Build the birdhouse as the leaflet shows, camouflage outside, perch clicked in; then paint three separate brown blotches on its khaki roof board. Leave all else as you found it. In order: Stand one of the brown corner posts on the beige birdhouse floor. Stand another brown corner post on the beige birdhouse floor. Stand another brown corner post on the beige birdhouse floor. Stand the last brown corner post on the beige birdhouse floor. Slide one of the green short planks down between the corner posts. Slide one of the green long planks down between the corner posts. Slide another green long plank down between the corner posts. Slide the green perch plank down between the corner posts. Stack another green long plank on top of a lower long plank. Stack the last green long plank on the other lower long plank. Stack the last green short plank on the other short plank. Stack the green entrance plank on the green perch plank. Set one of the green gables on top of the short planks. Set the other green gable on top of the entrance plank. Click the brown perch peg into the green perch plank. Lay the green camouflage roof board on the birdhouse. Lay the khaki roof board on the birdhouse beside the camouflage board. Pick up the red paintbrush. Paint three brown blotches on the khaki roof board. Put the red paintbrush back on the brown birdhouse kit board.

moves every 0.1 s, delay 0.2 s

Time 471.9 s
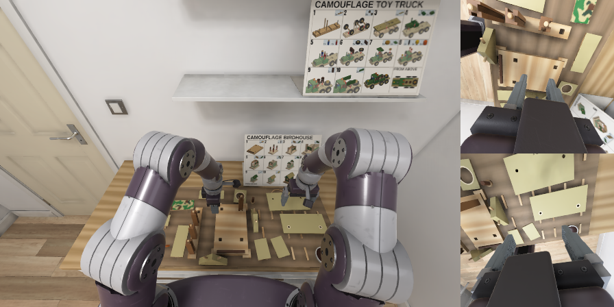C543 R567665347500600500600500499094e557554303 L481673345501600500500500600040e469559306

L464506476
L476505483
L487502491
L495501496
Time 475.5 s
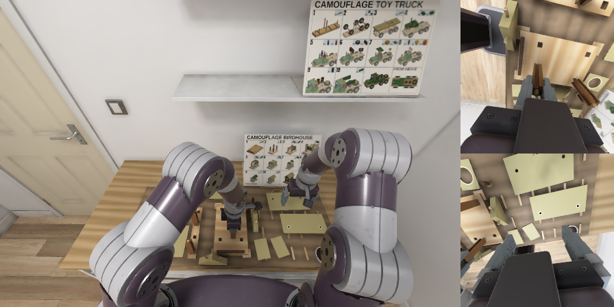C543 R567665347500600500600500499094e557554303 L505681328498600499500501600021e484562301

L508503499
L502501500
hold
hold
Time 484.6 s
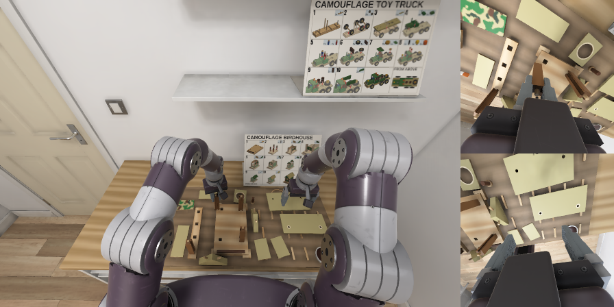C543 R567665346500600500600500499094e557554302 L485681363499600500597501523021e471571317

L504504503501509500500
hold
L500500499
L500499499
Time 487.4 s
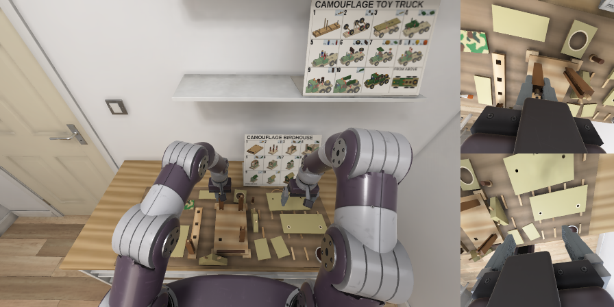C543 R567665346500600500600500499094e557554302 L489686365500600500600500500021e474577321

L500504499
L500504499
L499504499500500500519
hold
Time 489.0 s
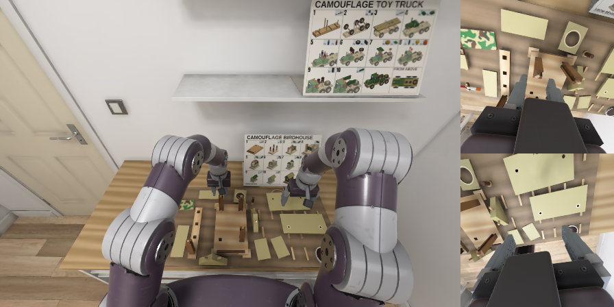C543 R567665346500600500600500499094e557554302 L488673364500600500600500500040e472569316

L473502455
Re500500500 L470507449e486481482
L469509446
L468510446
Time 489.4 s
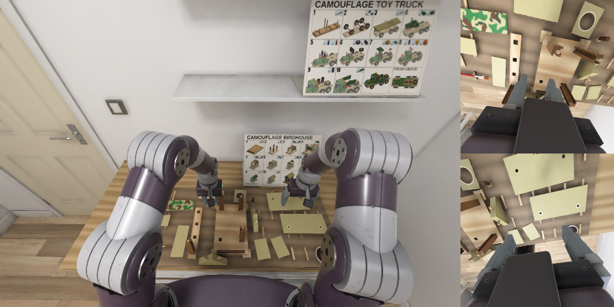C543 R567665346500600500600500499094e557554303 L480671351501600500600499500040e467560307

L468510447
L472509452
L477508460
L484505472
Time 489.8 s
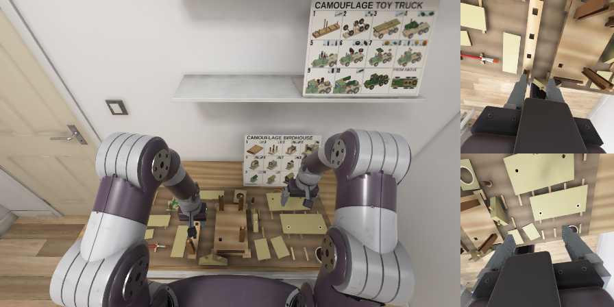C543 R567665347500600500600500499094e557554303 L465676326501600500600499500040e461554300

L490503484
L496501492
L499500497
hold
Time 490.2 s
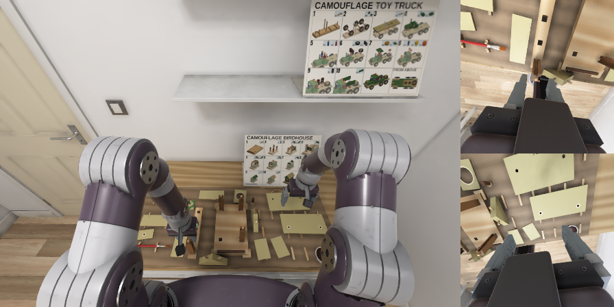C543 R567665347500600500600500499094e557554303 L460678316501600500600499500040e457553297

hold
L499503499
L499508499
L499514500
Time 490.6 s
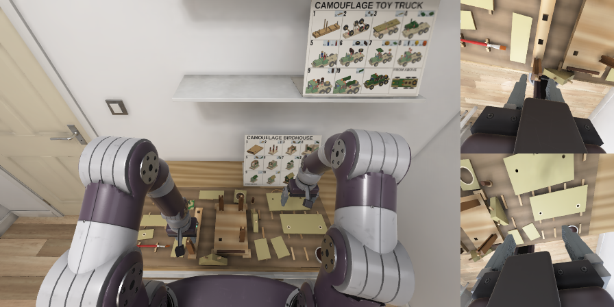C543 R567665347500600500600500499094e557554303 L460678316500600500600500500040e457553297

L499518499
L499519499
L499518499
L500513499
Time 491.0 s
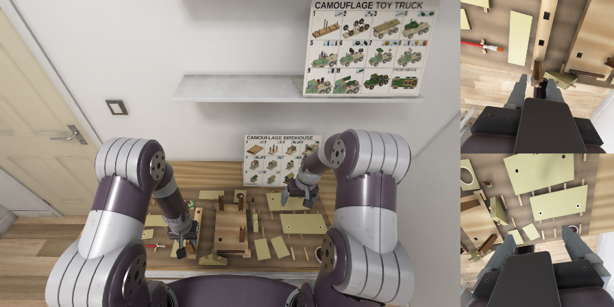C543 R567665347500600500600500499094e557554303 L459685316500600499600500500040e458558302

L500507499500500500500
L500502499
hold
hold
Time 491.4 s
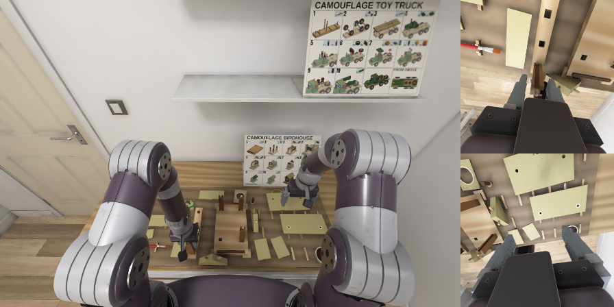C543 R567665347500600500600500499094e557554303 L459690316500600499600500500040e458563307

L500499499500500500460
hold
hold
hold
hold
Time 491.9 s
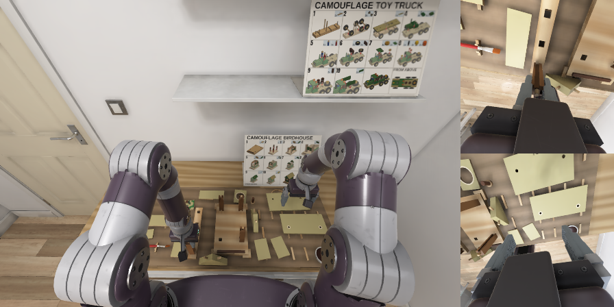C543 R567665347500600500600500499094e557554303 L459690316500600499600500500021e458563307

L499498499
L499496499
L500489499
L501482499
L508479502
L517479507
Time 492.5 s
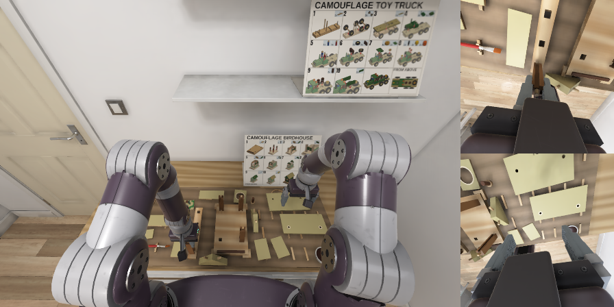C543 R567665347500600500600500499094e557554303 L459688316500600500600500500021e458561305

L531486512
L543494517
L549502519
L548506519
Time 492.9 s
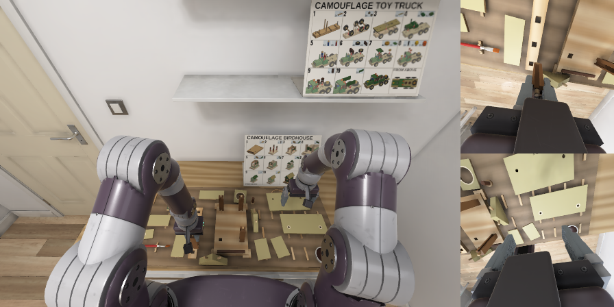C543 R567665347500600500600500499094e557554303 L467680319499600500600501500021e463556300

L537507514
L525506509
L513504504
L504502501
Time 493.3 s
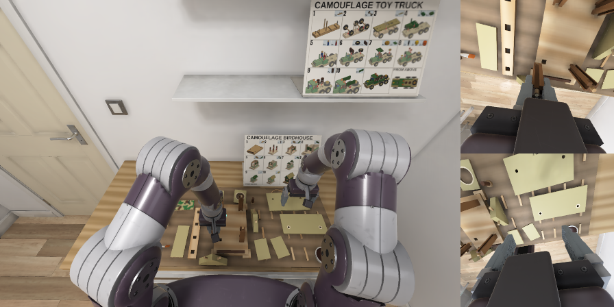C543 R567665347500600500600500499094e557554303 L485682326499600499600501500021e474560302

hold
hold
L499500499
hold
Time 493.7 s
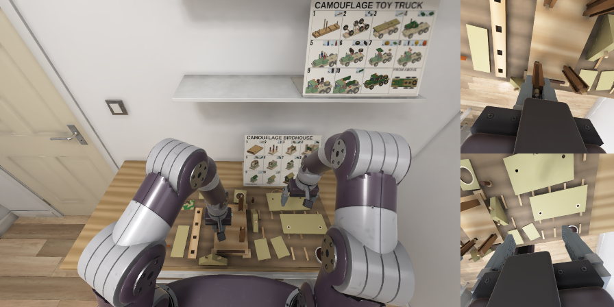C543 R567665347500600500600500499094e557554303 L489683328500600499600500500021e476562304

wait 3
L499500499
L499501499
L499502499
L499503499
L499504499
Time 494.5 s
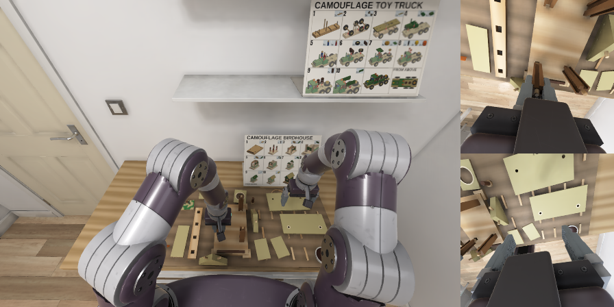C543 R567665347500600500600500499094e557554303 L488684328500600499600500500021e476562304

L499504499
L499504499
hold
L499501499
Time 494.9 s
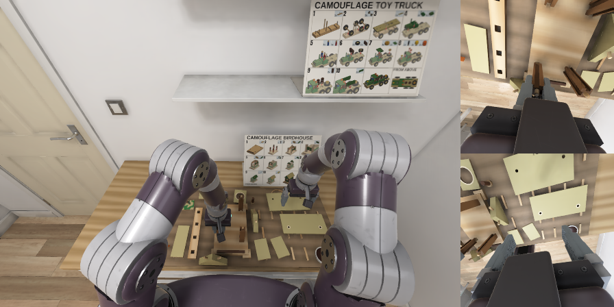C543 R567665347500600500600500499094e557554303 L488686328500600499600500500021e477563305

hold
hold
hold
R496503495 L500500499
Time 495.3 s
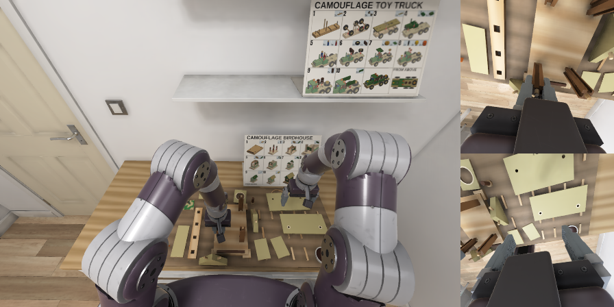C543 R567665347500600500600500499094e557554303 L488687328500600499600500500021e477564306

R491508490500499499475 L500501499
R484517483500498499500 L499503499
R477525476500497498500 L499505499
R472532470500496498500 L499505499
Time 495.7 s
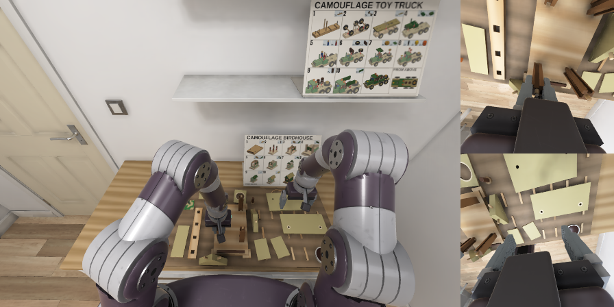C543 R566667345501600500600499500093e556555303 L488687328500600499600500500021e477564306

R468536466500496498500 L499503499500500500519
R467538464499496498500
R466538464499496498500
R467536466500496498500 L500497499
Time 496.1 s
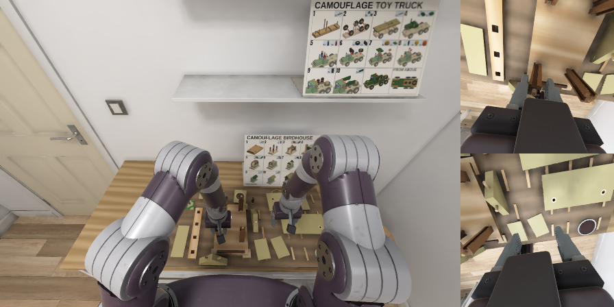C543 R553683331504600499600496506069e550559306 L488689328500600499600500500041e477566307

R470533468500497498500 L500492499
R477526474500497499500 L500485498
R484518481 L500480499
R491509490500499500500 L500481500
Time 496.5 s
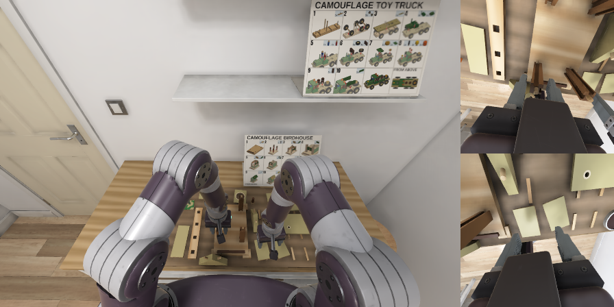C543 R541697319508600498599492510069e538571304 L488688328500600499600500500040e477565306

R496503496 L499484500
L500490500
hold
hold
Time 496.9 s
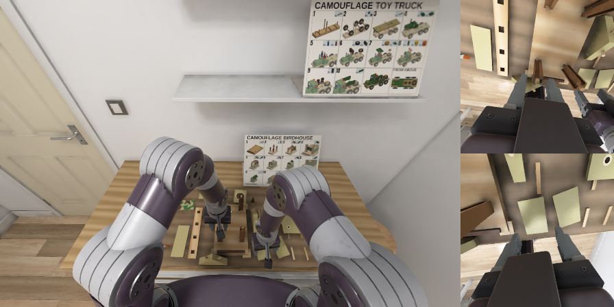C543 R536702314509600498599491513069e534576301 L488680328500600500600500500040e475559302

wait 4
R501500499
hold
hold
hold
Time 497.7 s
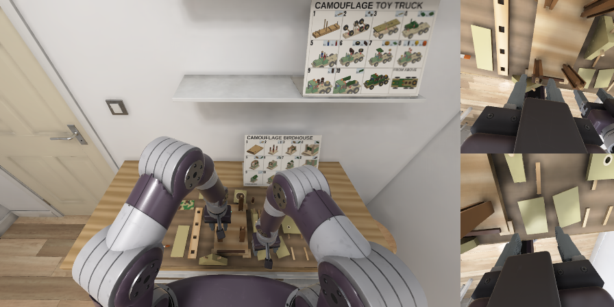C543 R536702314509600498599492513069e534576301 L488679328500600499600500500040e475559302

R499503499 L501496500501500496500
R499508499 L502491502501500492490
R500514499 L504484506502501485500
R500518499 L507478510503502478500
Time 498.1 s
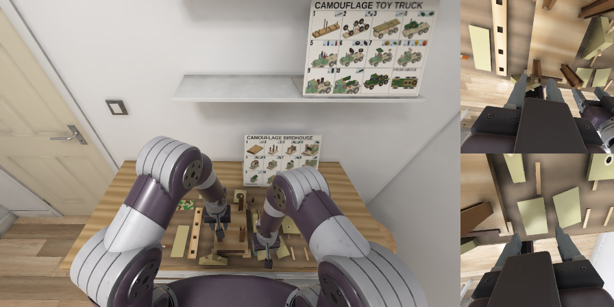C543 R536703314508600498599492513069e534577301 L489678329504600500600496500040e474559301

R500519499 L509472513504502472500
R500517499 L512467515505502467500
R500512500 L512465516506502467500
R501507500501500500460 L511467516506502469500
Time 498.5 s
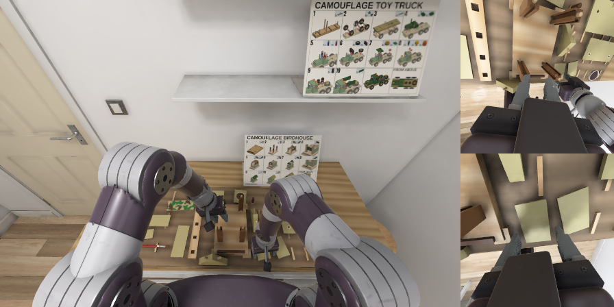C543 R537711314508600498599492513069e534584303 L492669333537593504593463497030e464556296

R501502500501500500460 L508474513504502476500
R500500499500500500460 L505481508503501483500
R500499499500500500490 L503490503502500491500
R500499499500500500490 L502496500500500496500
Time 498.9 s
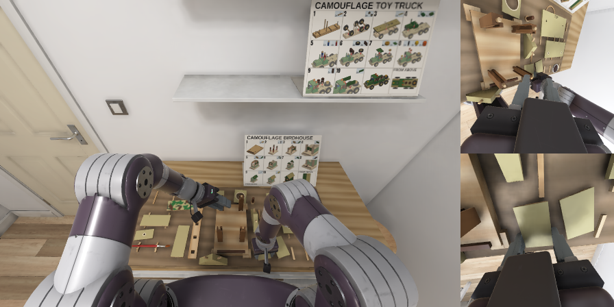C543 R537714314509600499599492513054e535588302 L496656340570571509571430491030e455559293

R500496499500500500490
R499490500
R497479501
R494468504500501500500
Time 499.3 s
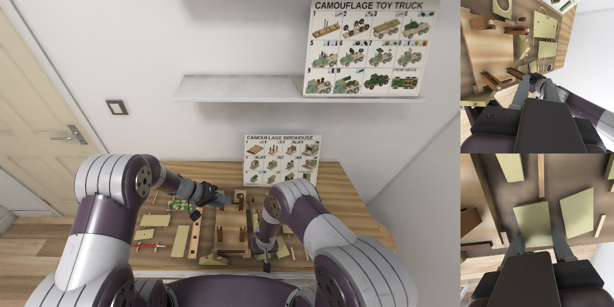C543 R537713314508600499599492513054e534588302 L497655341574566510567426491030e453560294

R491456506
R488448508
R485445510499501500500
R481447513499502501500
